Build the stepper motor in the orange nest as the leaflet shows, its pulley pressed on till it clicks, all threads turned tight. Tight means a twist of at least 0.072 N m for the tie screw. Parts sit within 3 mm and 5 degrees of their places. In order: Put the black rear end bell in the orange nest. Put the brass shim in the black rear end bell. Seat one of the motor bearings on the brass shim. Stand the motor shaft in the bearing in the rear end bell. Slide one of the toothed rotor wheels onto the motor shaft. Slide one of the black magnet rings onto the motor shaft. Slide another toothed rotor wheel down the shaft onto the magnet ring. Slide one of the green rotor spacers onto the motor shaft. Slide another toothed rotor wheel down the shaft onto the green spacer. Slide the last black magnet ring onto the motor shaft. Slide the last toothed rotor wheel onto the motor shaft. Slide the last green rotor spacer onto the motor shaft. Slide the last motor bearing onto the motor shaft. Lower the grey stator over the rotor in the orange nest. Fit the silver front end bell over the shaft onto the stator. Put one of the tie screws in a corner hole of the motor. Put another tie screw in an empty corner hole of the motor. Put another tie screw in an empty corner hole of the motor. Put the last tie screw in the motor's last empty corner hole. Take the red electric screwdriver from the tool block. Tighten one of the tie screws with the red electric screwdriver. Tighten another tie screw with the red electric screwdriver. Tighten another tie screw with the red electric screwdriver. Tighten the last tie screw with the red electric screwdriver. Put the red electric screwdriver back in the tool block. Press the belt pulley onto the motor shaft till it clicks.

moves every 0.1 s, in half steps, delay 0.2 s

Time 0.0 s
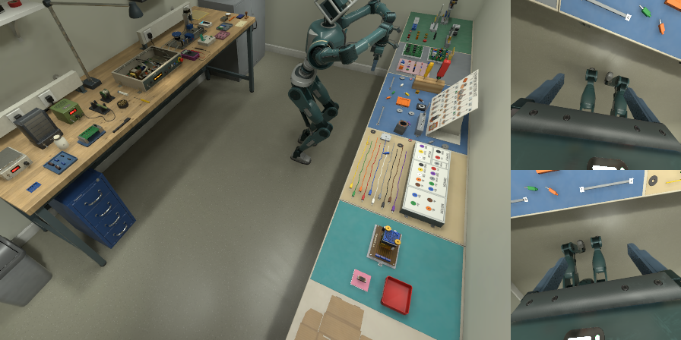C551 R680733643501600500463500407110e621691597 L715751719500600500462500407110e715706794

hold
R500494500 L500494500
R500480500e500482500 L500480500e500482500
R500464500e500464500 L500462500e500464500
R500450500e500452500 L500450500e500452500
R500448500e501452502 L500448500e500452500
R500450500e501454502 L500452500e500454500
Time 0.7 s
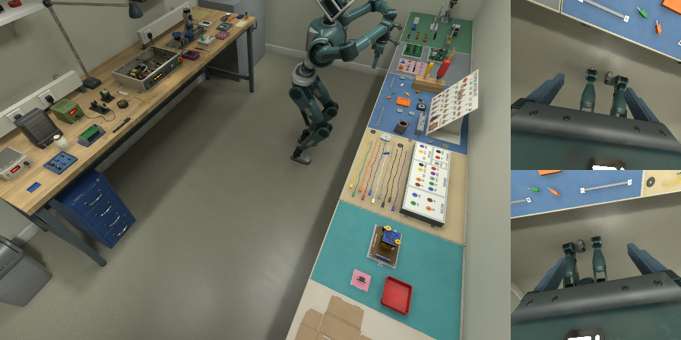C551 R680728643501600500463500407110e621687597 L715746719500600500462500407110e715702794

R500464500e500458500 L500462500e500458500
R500480500e499470498 L500480500e501470502
hold
hold
hold
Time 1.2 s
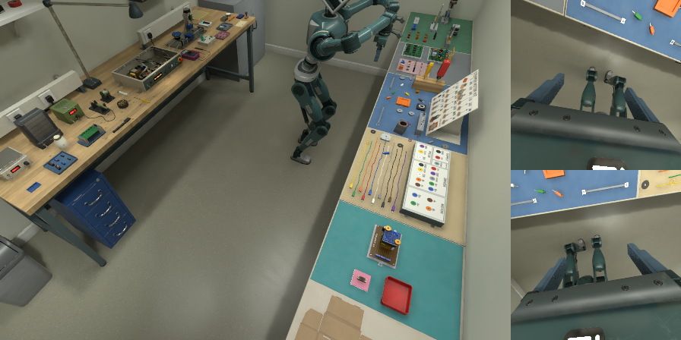C551 R680718643501600500463500407110e621676598 L715736719500600500462500407110e715691794

hold
hold
L499500498
L496500495497500503500
L489502489493498505500
L482504482489498509500
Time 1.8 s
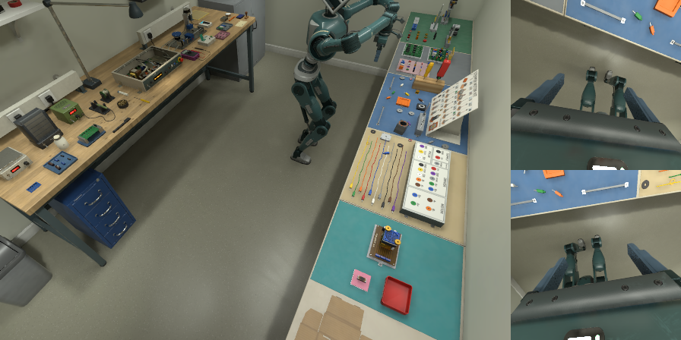C551 R680719643501600500463500407110e621676597 L715736719500600500462500407110e715691794

L474506474486496514500
L467506468482494518500
L460504460479492522500e502512506
L454500456474490526500e500512506
L449496450472488531500e502518506
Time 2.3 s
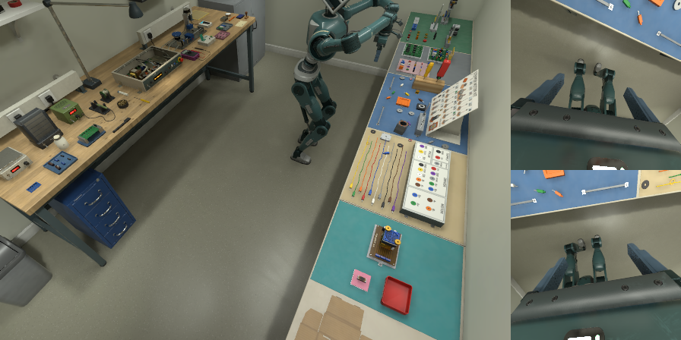C551 R680719643501600500463500407110e621676597 L708738713488598487467484407110e715694795

L445488445470486536500e504526505
L442478439467484542500e504526505
L442468438466480544500e503528507
L444456439466474549500e501528508
L451444440465472556500e500534511
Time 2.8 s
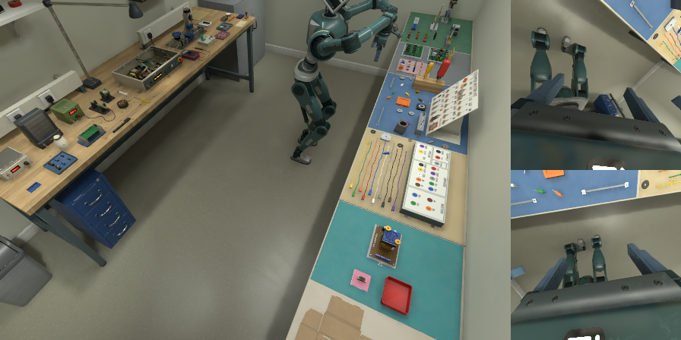C551 R680719643501600500463500407110e621676597 L694734699462583460489453413110e716699796

L462434440465468562500e499532513
L474424443467464566500
L491416447471462571500
L509414455472460574500
L531416461474456578500e495536515
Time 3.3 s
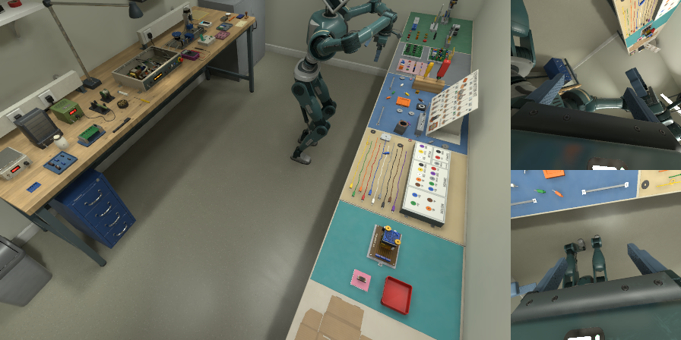C551 R680719643501600500463500407110e621676597 L684718684445541427542438434110e716706798

L553422467477454581500e494532516
L577434477481452584500
L604446485484448591500
L630460496489446604500
L651474509493448624500
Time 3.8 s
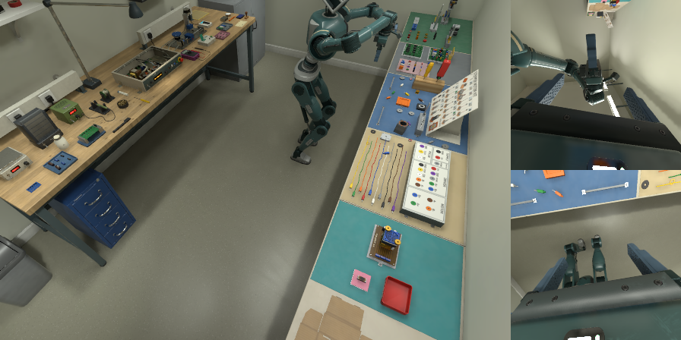C551 R680719643501600500463500407110e621675597 L697698675470491405594480472110e715716801

L659492523492452638500
L653514536486454640500
L644534549484454639500e492490518
L631556560479452637500e491484521
L612570571476448631500e492488516
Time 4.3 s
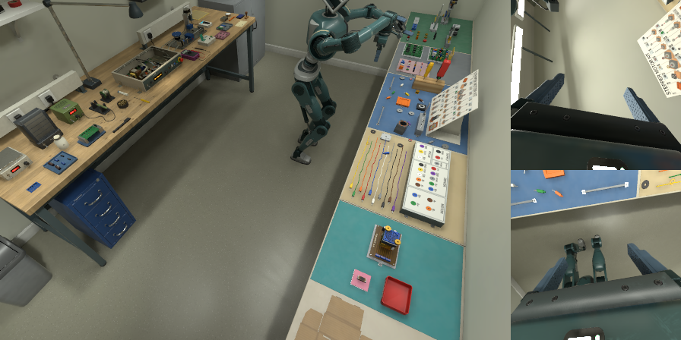C551 R680719643501600500463500407110e621676597 L735696680532486406558581508110e713719805

L590586577476444625500e492490516
L567596583475440618500e492490516
L544600586477436611500e493490514
L521600587479434606500e493492514
L499594587482434598500e493492514
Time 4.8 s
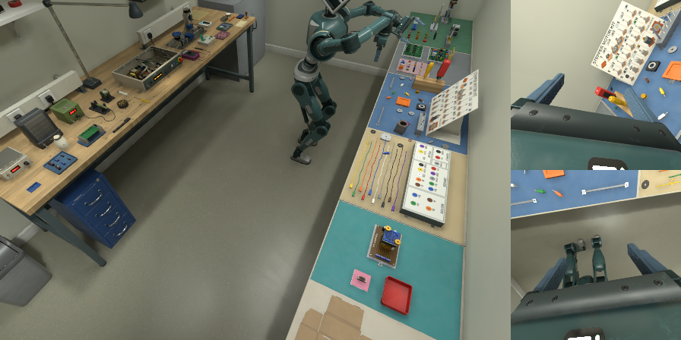C551 R680719643501600500463500407110e621676597 L759717699567529432450586488110e711716810

L481588586487434590500e493494514
L467578583492434581500e494492511
L456566577496436575500
L448556573500440567500
L444546569503444559500
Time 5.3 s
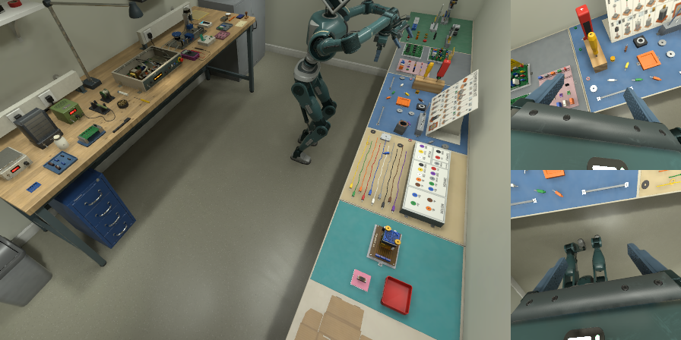C551 R680718643501600500463500407110e621676598 L756740722554576464425525439110e708714813

L443534561507450553500
L442524554509454548500
L446516548511458541500
L451510544510464535500
L457506537510470528500e497492508
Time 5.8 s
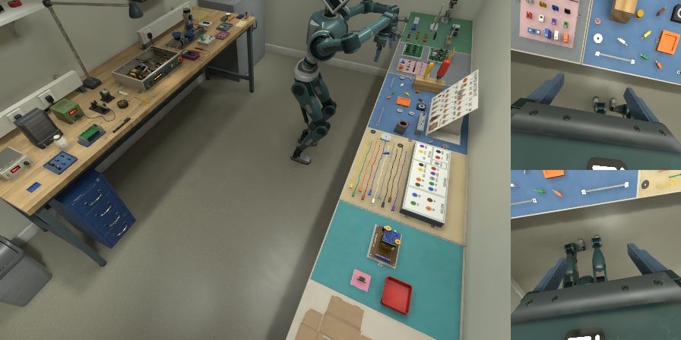C551 R680719643501600500463500407110e621676597 L742749738523596487456498410110e707714815

L463502531510476524500e498492505
L471500523510482520500e501496502
L477500518508486514500e501500502
L486500512504490509500e501500502
Le499500503
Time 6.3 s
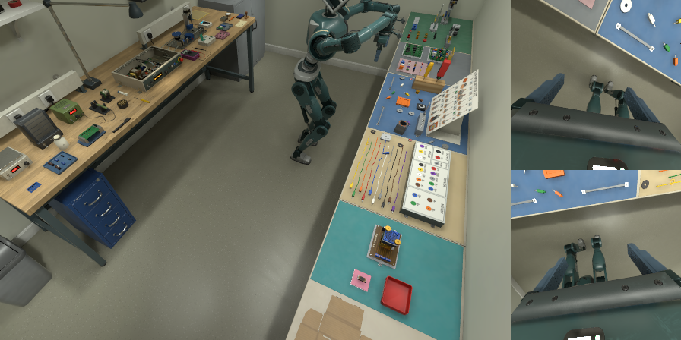C551 R680719643501600500463500407110e621676597 L732750747503600499478499402110e706712816

hold
hold
L500500500
R500502506502502499500
R502504514508506499500
R502506525515510500500
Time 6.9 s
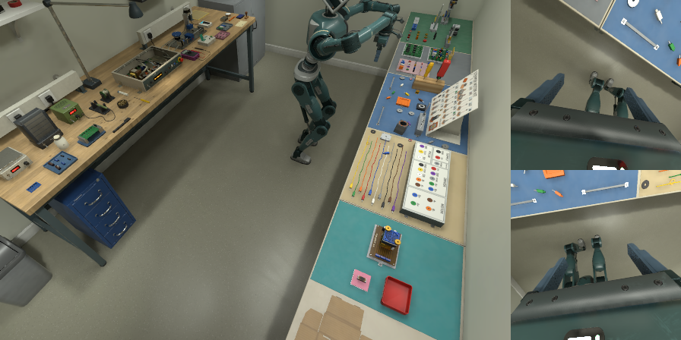C551 R680719643501600500462500407110e621676597 L730750748500600500482500402110e706712817

R504506535522514502500
R505506548527518502500
R505506559534524503500
R505502569541530505500
R505494576548536511500
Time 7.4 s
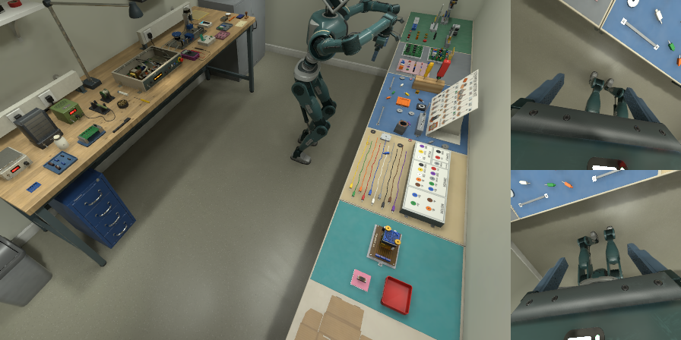C551 R681720652501598517452516414110e622678597 L730750748500600500481500402110e706712817

R508486581552542515500
R510476587557546522500
R512462586562550530500
R517448584568556539500
R524436574574560547500e501542487
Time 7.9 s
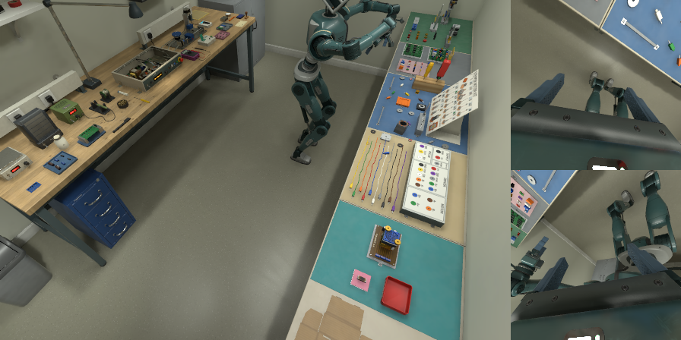C551 R683717673503581558422538450110e624683594 L730750748500600500481500402110e706712817

R534426562578562557500e501546487
R544418543580562567500e502544488
R557414522583560576500
R569416500586558583500 L500500500
R581428477589556589500
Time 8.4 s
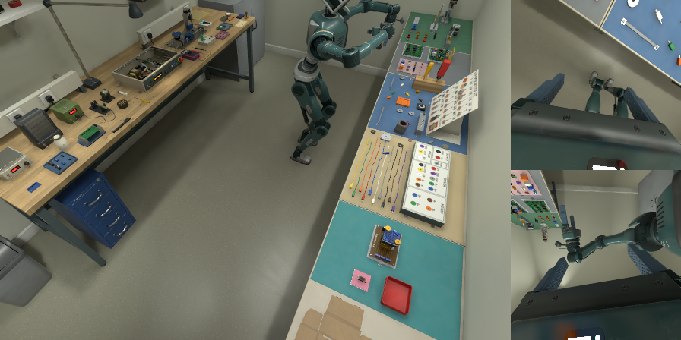C551 R690701688514538591401509512110e624693591 L730750748500600500481500402110e706713817

R592442455590556592500
R598462433592554596500
R599486416594552595500
R598514403594552595500
R590540398592552592500
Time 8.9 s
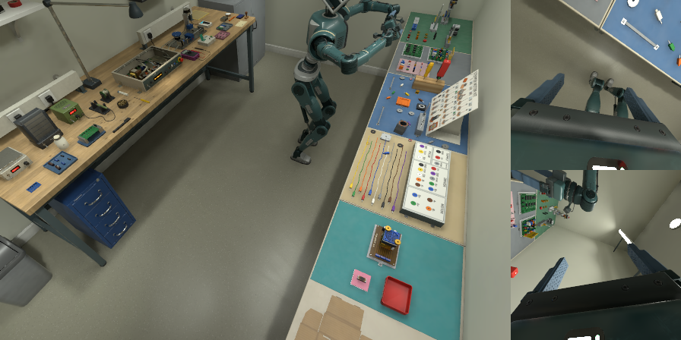C551 R714683678557488581453414520110e623701589 L730750748500600500481500402110e706713817

R576562397591552590500e502524499
R560584399589554589500
R542596407583554585500
R519608421579554580500
R498612434573554576500
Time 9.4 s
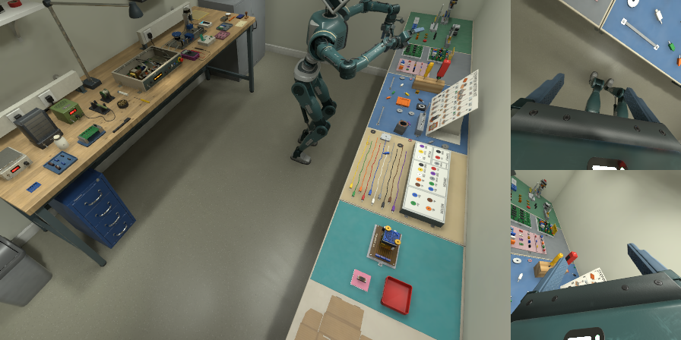C551 R733695655591498541519413454110e623707588 L730750748500600500481500402110e706713817

R480612446566554575500
R462608460558554573500
R447602472552552569500
R434592482545550566500
R424582490538548565500
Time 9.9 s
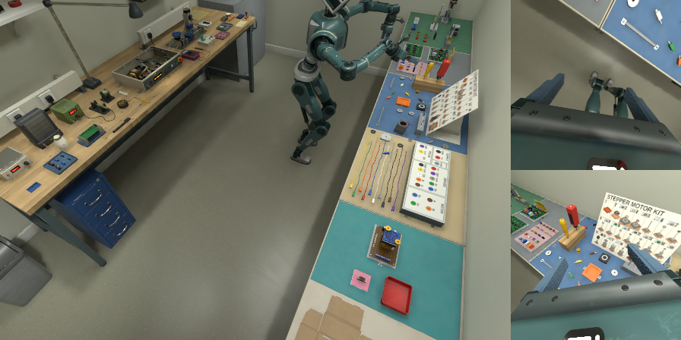C551 R730726638585552509519485403110e624710589 L730750748500600500482500402110e706713817

R418570495530546561500e512508504
R417558498524542557500e513510505
R418546500519536555500e510506504
R418534501513532551500e510502502 Le502498499
R423524502508530544500e510502502
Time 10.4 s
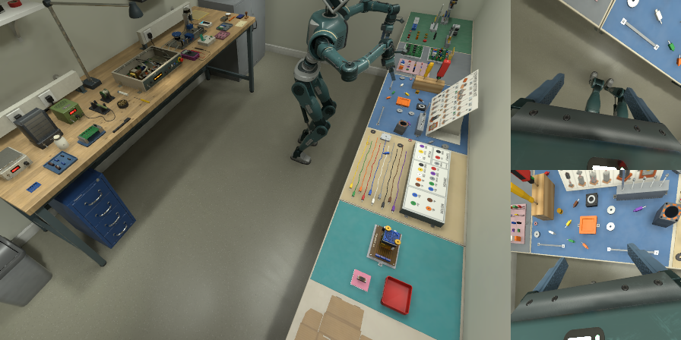C551 R711745636548588502478515404110e626712589 L730750748500600500481500402110e706712817

R430518503503526540500e509504501
R440510501504520535500e510504502
R448506500501516530500
R456502499499514524500
R465500499499510520500
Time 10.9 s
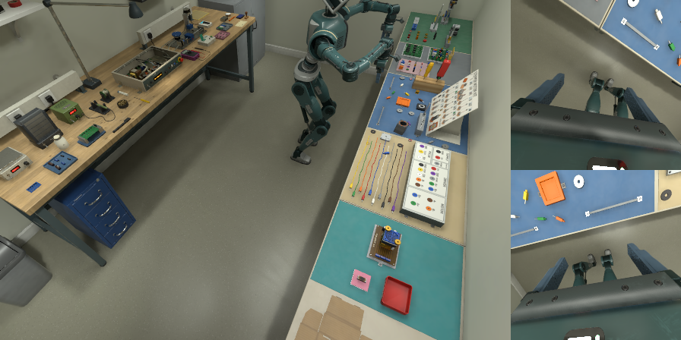C551 R692750637513599501452508413110e628712590 L730750748500600500481500402110e706712817

R476500499499508513500
R487500499499504509500
R494500500
hold
hold
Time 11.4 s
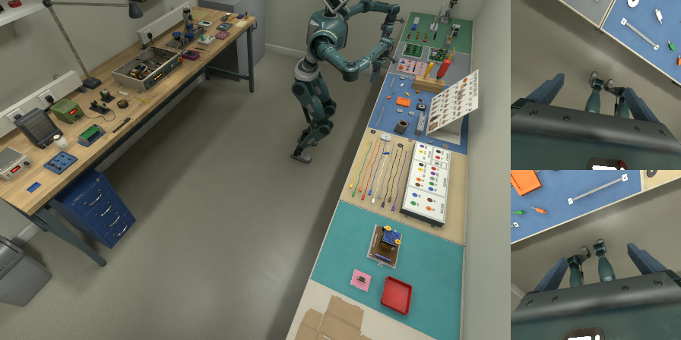C551 R685750637500600500445500417110e628712590 L730750748500600500481500402110e706713817

hold
B504498502
B513494505
B525489509
B536484513
B545480516
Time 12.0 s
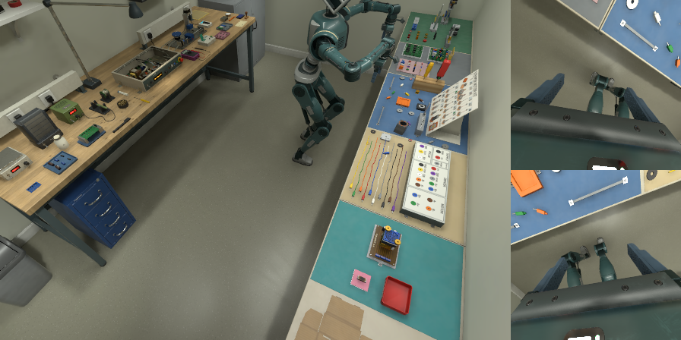C551 R688750635500600500446500416110e631712589 L732750747500600499482500402110e706713816

B553477519
B558474521
B562473523
B562473523
B561473523
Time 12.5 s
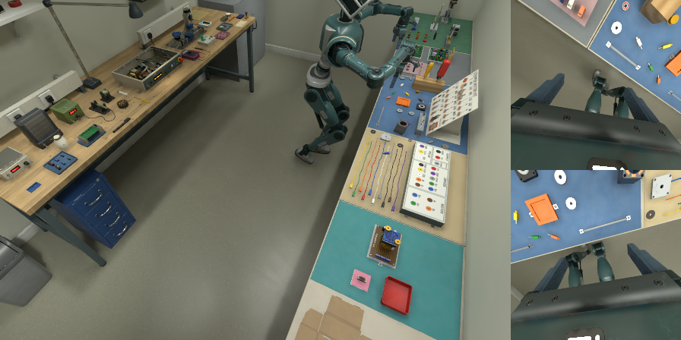C551 R710750622500600500451500413110e657712571 L748750736500600500488500401110e719713803

B557475521
B552477519
B544481516
B535484513
B525489509
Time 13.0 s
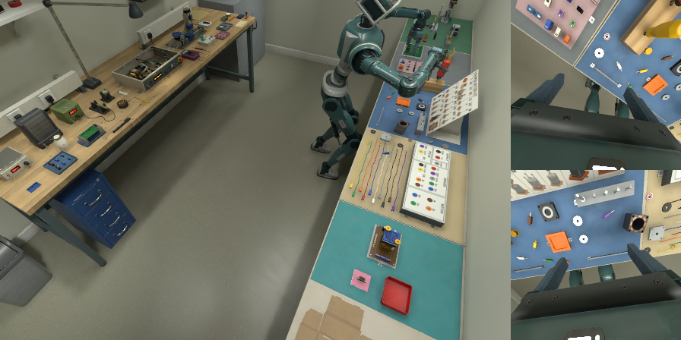C551 R742750606500600500458500409110e692712552 L771750722500600500496500400110e736713788

B514494505
hold
hold
hold
hold
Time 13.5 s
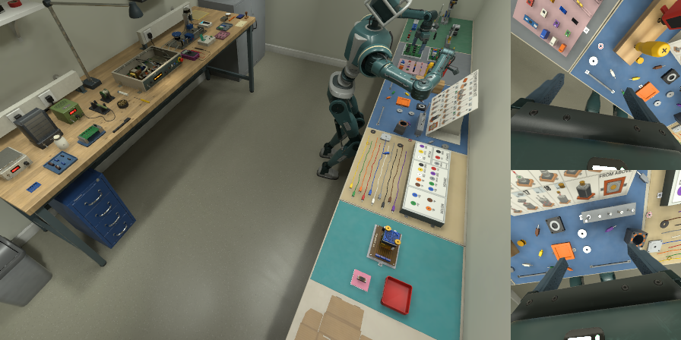C551 R754750601500600500460500408110e706712545 L779750718500600500499500400110e743713782

hold
hold
hold
R493506488500498500460 L499506483500502500471
R485512469499494498460 L499516461500506500500
R471522441498488496460 L501528428500510500500
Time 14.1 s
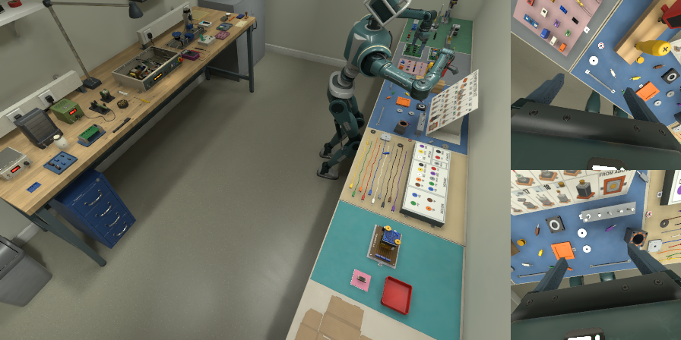C551 R754750601500600500460500408110e706712546 L779750718500600500499500400110e743713782

R457530418500484496460 L501538402500512500500
R446538406500480496460 L500546385500516500500
R436542403500478494466 L499550377500518500500
R429542406498478494500 L501552376500516500500e556518401
R424542410498476494500 L502552374500516500500
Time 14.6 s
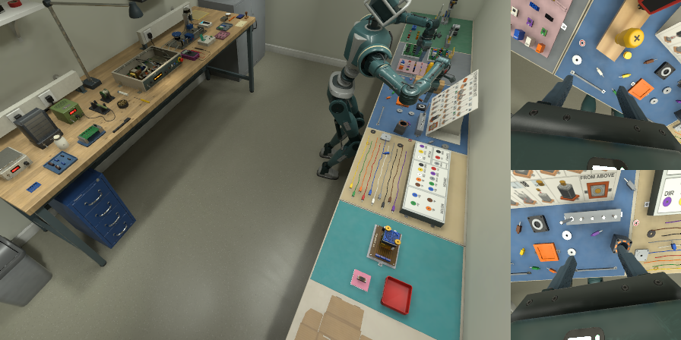C551 R745756585503600500471501404071e687715538 L779758699500600500489500401081e754716769

R416544418500476494500 L502550374499518498500
R410546425500476494500 L500550374499518498500
R403544434500476494500 L501550376499518498500
R400544442500476494500e362468548 L501550376500518500500
R394544453501476493500 L501552376500516500500
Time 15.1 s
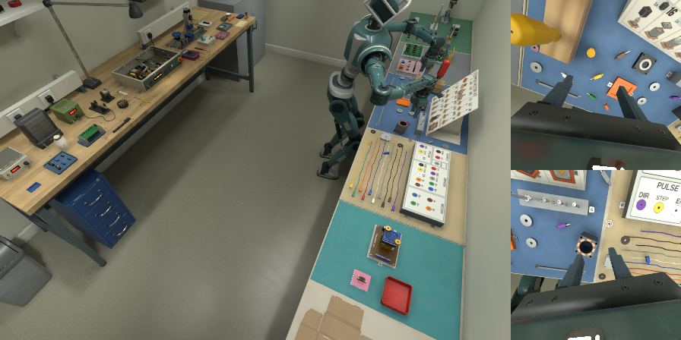C551 R725768563510600500491501400046e649711537 L779771667500600500474500403081e766722740

R389544462501476493500 L501552378499516498500
R385544472501476493500e395466580 L502558395499514498500e482520395
R384542481501476493500e407472584 L502564421497512499500e482520419
R385540489502476495500e419472586 L504556457
R387540495502478495500e433478584 L503540486
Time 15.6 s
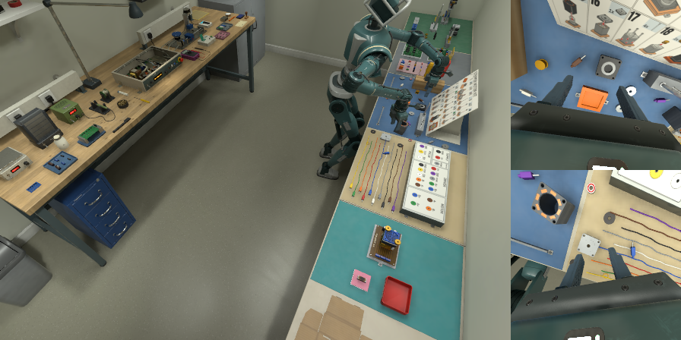C551 R700779551515599502511500401046e617702554 L779783638500600501461501408081e765728709

R404548499500482496500e455490564 L504520498
R428556499500486496500e481490532
R461550499e506488498
R485536500e513490484
R498518501e513496484
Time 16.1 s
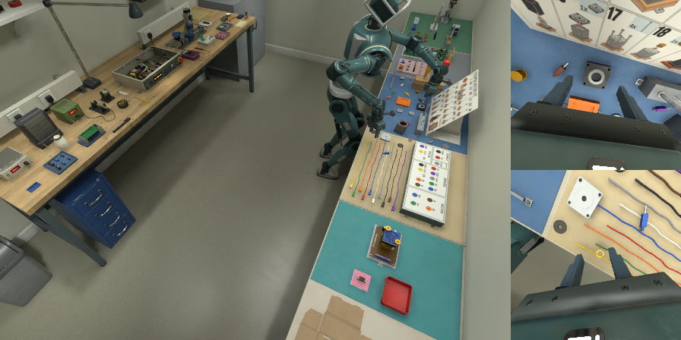C551 R672792549520598506530500404046e603698571 L779794630500600500458500409081e763731703

L501500502
hold
R500500500
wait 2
L500500500500516500488
L500500500502536499500
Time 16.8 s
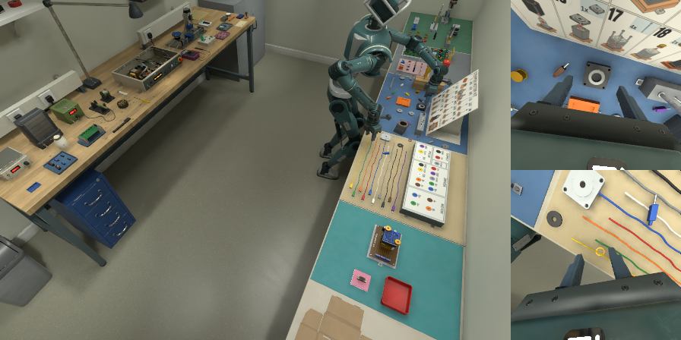C551 R670797549520598506531500405046e604696569 L779794630500600500458500409081e763731703

L500500500502556499500
L497500499500570500500
L497502499500580500500
L498502501500582500500
L498502501500582500500
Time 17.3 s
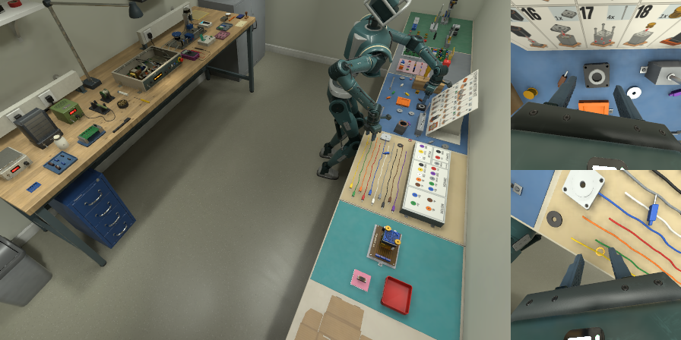C551 R670797549520598506531500405046e604696569 L779794630500600500434500425069e763731703

L500502500500582500500e503490497
L499504498502582499500
L499504498501580497500
L497508499500578500500
L498516501500570500500
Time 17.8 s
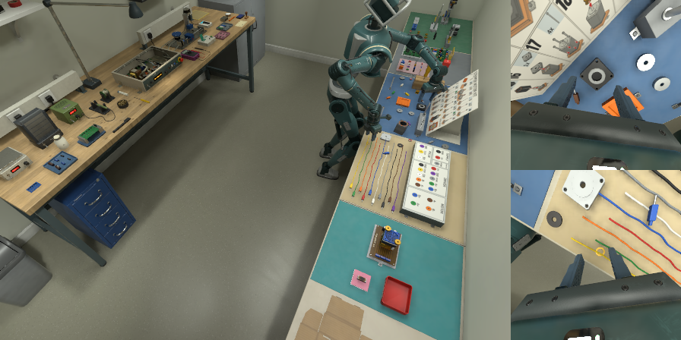C551 R670797549520598506531500405046e604696569 L779795630500600500401500488069e763729703

L498540501500544500500
L500560500
L500554500500502500500
L500534500
L500514500e498500496
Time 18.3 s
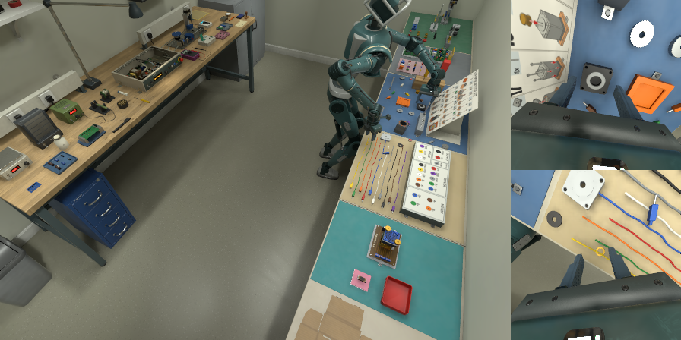C551 R670797549520598506531500405046e604696569 L778802630500600500409500542069e762733702

hold
hold
hold
L500500500500500500460
L500500500500500500460
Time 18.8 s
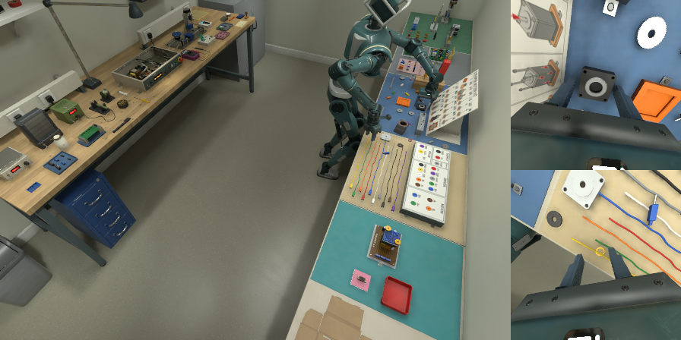C551 R670797549520598506530500405046e604696569 L778807630500600500409500542069e761735701

L500500500500500500460
L500500500500500500460
L500498500500500500490
L500488500500500500490
L498472501500500500490
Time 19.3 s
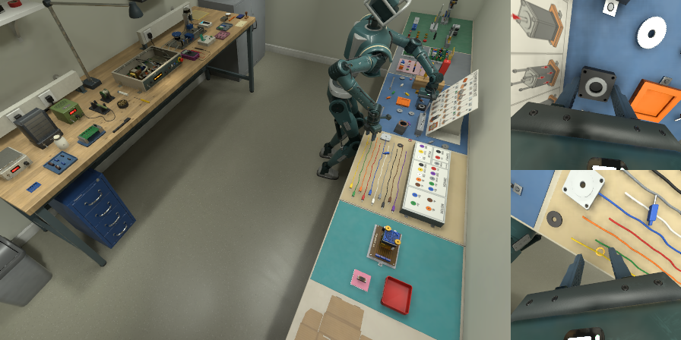C551 R670797549520598506531500405046e605696569 L778807630500600500409500542057e761735701

L494446502
L488430507500496500500
L481438512500470500500
L475460517500442500500
L466476523501426502500e509492531
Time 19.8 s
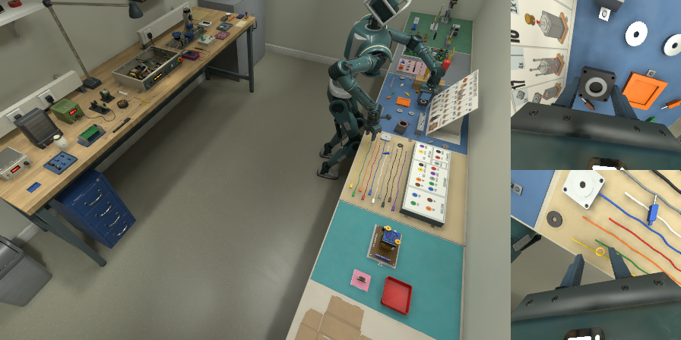C551 R670797549520598506531500405046e605696569 L777795631500600500408500539057e763730704

L461478525499422503500e509492531
L457478527501422502500
L457478527500422500500
L457480527500422500500
L459478528499422503500
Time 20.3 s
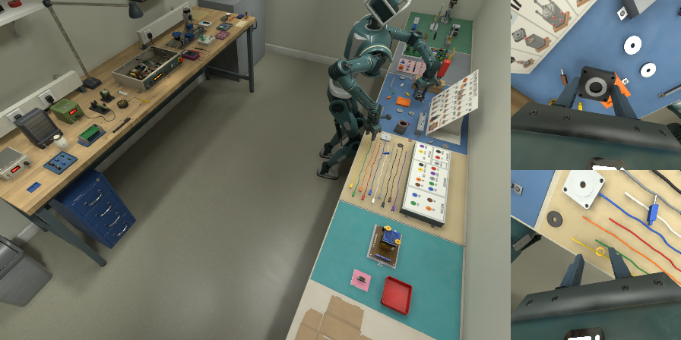C551 R670797549520598506531500405046e605696569 L767789637500600500403500475057e766728711

L459478528499422503500e503500523
L461484525501424502500e502500521
L465502521500436500500
L472520516500454500500
L485530511501474502500
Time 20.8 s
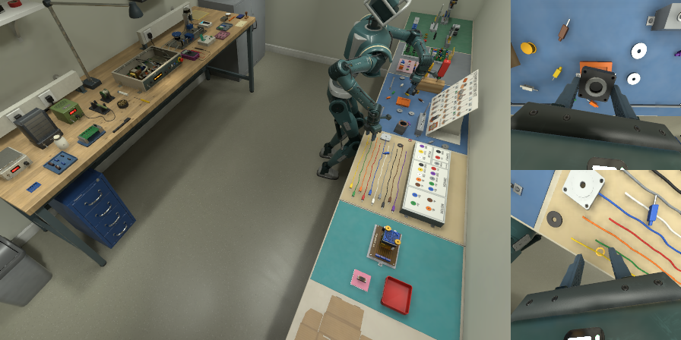C551 R670797549520598506531500405046e604696569 L757784644500600500441500420057e767728718

L495528504
L500518500
hold
hold
hold
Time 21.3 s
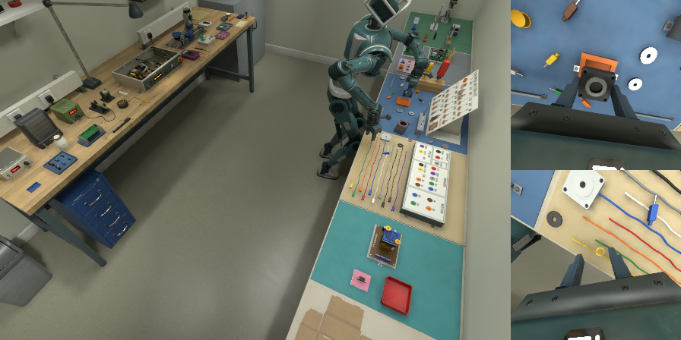C551 R670797549520598506531500405046e604696569 L754790646500600500454500411057e766733720

hold
R503514497500500500488 L498512501
R505530496 L498528501
R508542494 L496546502
R508546494 L496554500
R505538496e516522476 L496550500499502498500
R499526498e508516488 L498536501
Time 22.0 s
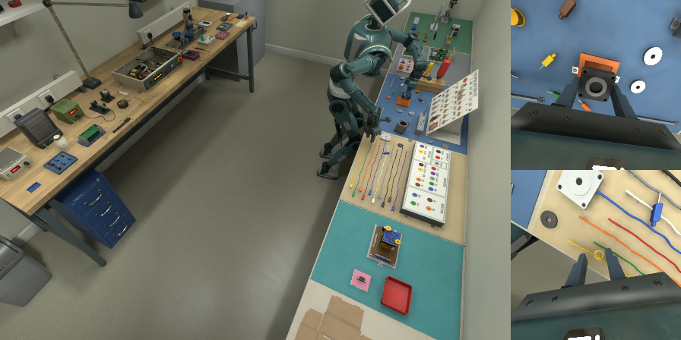C551 R670801548520598507531500405034e607699565 L754794646500600500454500411057e765736720

R500512500e501510497 L498524501
Re503502497 L500518500
hold
L500504500
hold
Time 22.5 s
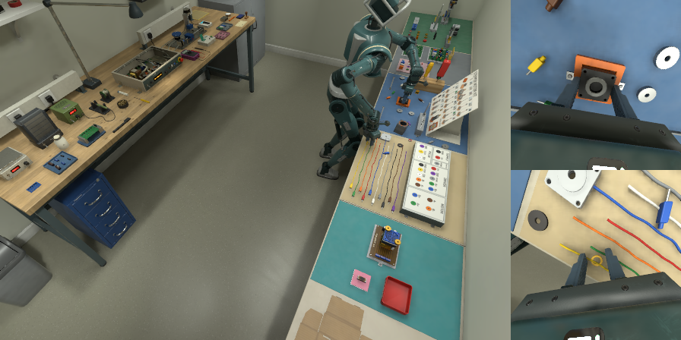C551 R671808547520598506530499405034e609702562 L753804646500600500453500411057e763740720

hold
R498506501501500502484 L500502500500500500512
hold
R499506503503500501500
hold
R499500503 L500490500
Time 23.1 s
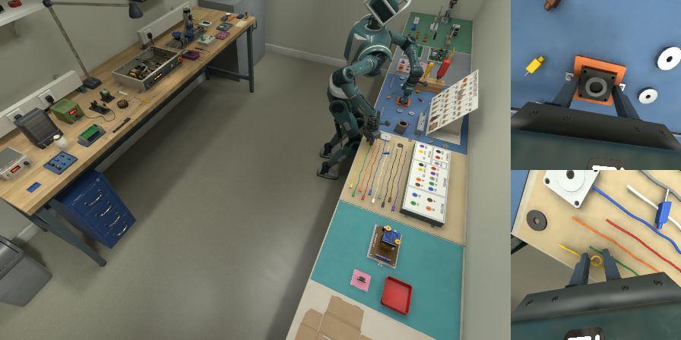C551 R672808547520598505530499405021e609701561 L753805646500600500454500411067e763740720

R498492501 L499476498
R501468502e486490519 L499454509
R505438502e479476533 L496430532e513460531
R524418505e485472528 L494432565501504502500e512456560
R552412511e500480506 L492458596501508502500
